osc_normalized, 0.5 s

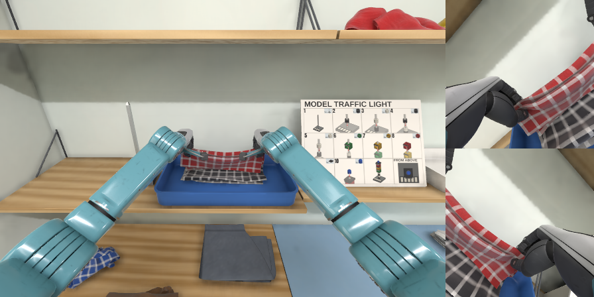R 737 -122 1260, 50 0 -87, 87 0 50, 1, tips 16 38 123, 21 55 124, 4 55 125. L 738 117 1261, 50 0 -87, -87 1 -50, 2, tips 16 -40 123, 21 -56 125, 4 -57 124. Base. Head 0 26. Camera 115 0 1577, 90 0 -43, 0 -100 0

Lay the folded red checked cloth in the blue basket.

[-0.091, 0.000, 0.003, 0.000, 0.007, 0.000, 0.99, 0.000, 0.000, 0.000, 0.000, 0.000, 0.000, 0.000, 0.000, 0.000, -0.093, 0.000, 0.008, 0.000, 0.000, 0.000, 1.00, 0.000, 0.000, 0.000, 0.000, 0.000, 0.000, 0.000, 0.000, 0.000, 0.000, 0.000, 0.000, 0.000, 0.000]
